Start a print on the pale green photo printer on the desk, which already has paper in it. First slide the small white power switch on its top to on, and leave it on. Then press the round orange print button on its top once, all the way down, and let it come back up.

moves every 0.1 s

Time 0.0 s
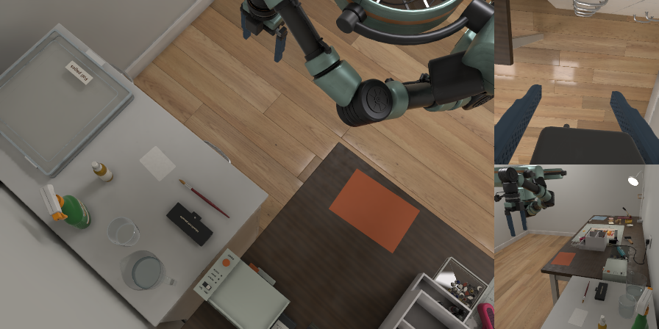C573 R509741394500600500424500565080e556710345

R500500500500500500460
R499500490499500501460e504496493
R497501475498500502460e511491482
R495502460497500503460e514492475
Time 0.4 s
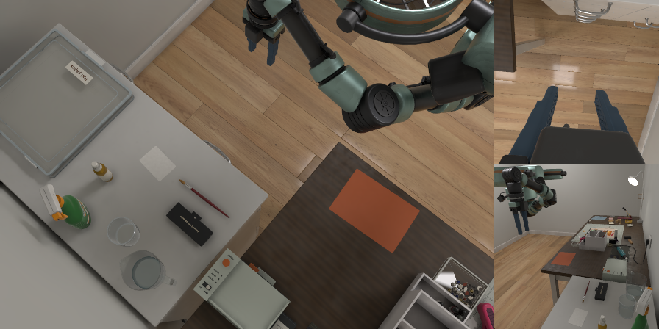C573 R508741387498600498424500565036e558708342

R494502451496500504460
R494504446495500505472
R494507445495500505500
R493509445495500505500
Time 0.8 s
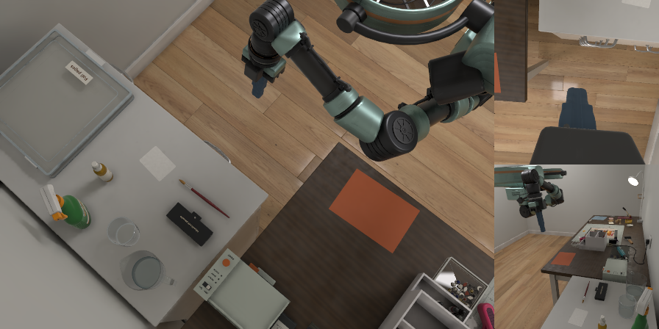C573 R506743363491599491424499565000e566709328

R493510445495500505500
R494512446495500505500e520505475
R494513447495500505500e520505477
R494515447495499505500e520508478
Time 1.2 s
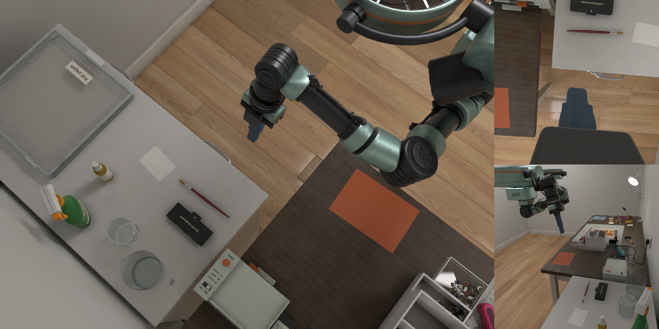C573 R503749339483597484424498565000e574712317

R493518447495499505500
R493520448495500505500
R494521450495500505500
R494523450495500505500
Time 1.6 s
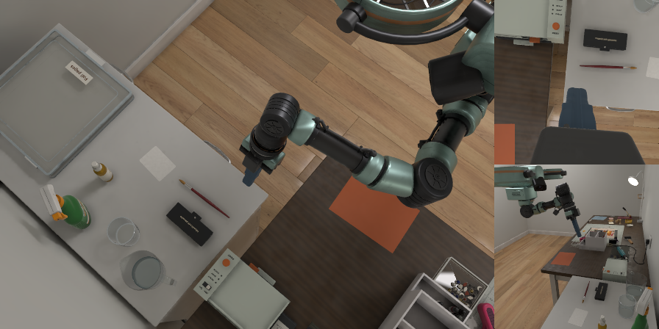C573 R500756319477595478424497565000e582719308

R494526451495500505500e517514486
R494528452494500505500e515515488
R495529454494500505500e513522489
R495532456495500505500
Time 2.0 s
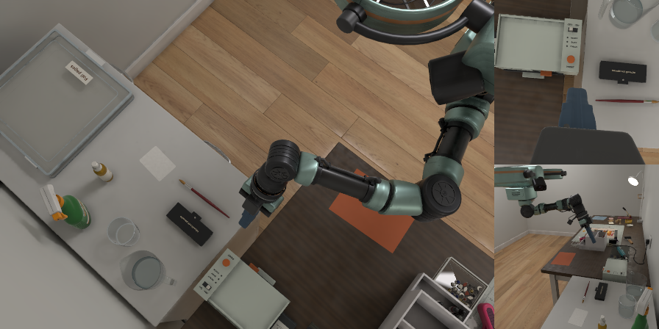C573 R498769298470591470424497565000e589727303

R495534457495500505500
R495536460495500505500
R495538461495499505500
R495540464495499505500e509521497
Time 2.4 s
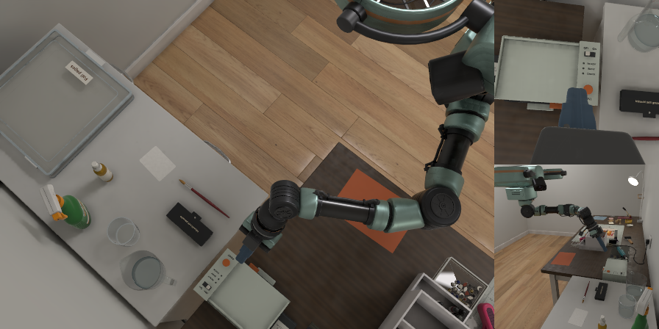C573 R496787278464585463424496565000e593738300

R496542467495500505500
R497537474496500505500
R498529482497500504500
R499518489498500502500
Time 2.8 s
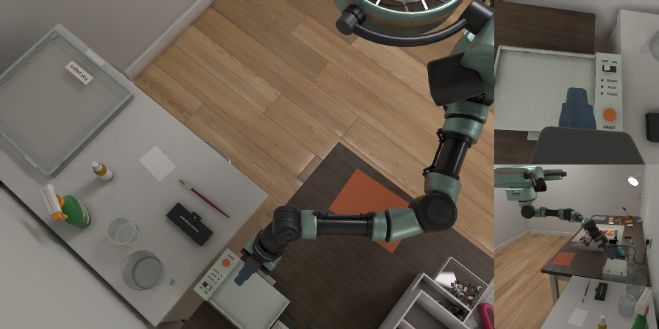C573 R494802268458581458425495565000e596747300

R500508496
hold
hold
R498500500
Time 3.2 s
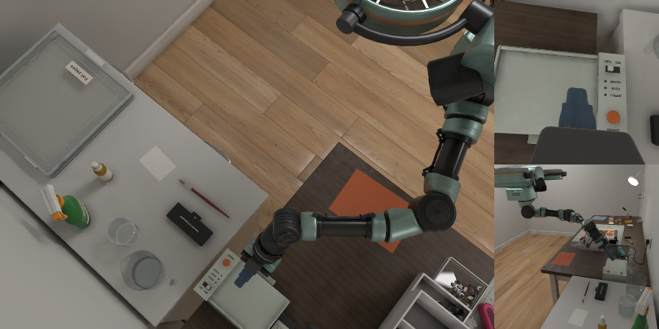C573 R494803267458581458425495565000e596748300

R491505495
R484511490
R481514489
R480514490499501500500
